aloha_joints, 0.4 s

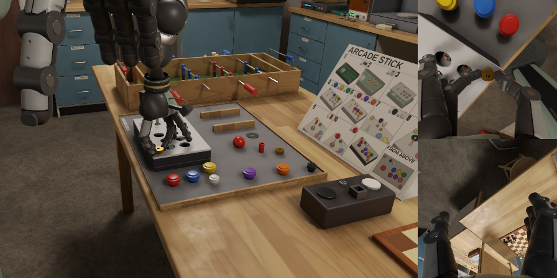R joints -39 139 48 111 -73 32 61, 493 -265 418, 0 0 -100, 0 100 0, 126, tips 0 -75 145, 23 74 147, 0 74 147, -23 74 147. L joints 84 53 -123 124 -59 -23 -139, 348 251 75, 0 0 -100, -42 -91 0, 18, tips 0 20 145, 23 -86 142, 0 -16 146, -23 -78 145. Torso joints 852. Base. Camera 655 -545 507, -20 88 -44, 97 23 2
[1.461, 0.917, -2.139, 2.157, -1.031, -0.403, -2.426, 0.14, 0.000, 0.020, 0.145, 0.023, -0.086, 0.142, 0.000, -0.016, 0.146, -0.023, -0.078, 0.145, -0.681, 2.425, 0.845, 1.937, -1.278, 0.562, 1.063, 1.00, 0.000, -0.075, 0.145, 0.023, 0.074, 0.147, 0.000, 0.074, 0.147, -0.023, 0.074, 0.147, 0.852, 0.000, 0.000, 0.000]

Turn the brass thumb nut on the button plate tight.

[1.454, 0.923, -2.132, 2.158, -1.030, -0.407, -2.570, 0.01, 0.000, 0.005, 0.139, 0.023, -0.086, 0.142, 0.000, 0.005, 0.137, -0.023, -0.078, 0.145, -0.680, 2.424, 0.846, 1.941, -1.278, 0.562, 1.066, 1.00, 0.000, -0.075, 0.145, 0.023, 0.074, 0.147, 0.000, 0.074, 0.147, -0.023, 0.074, 0.147, 0.852, 0.000, 0.000, 0.000]
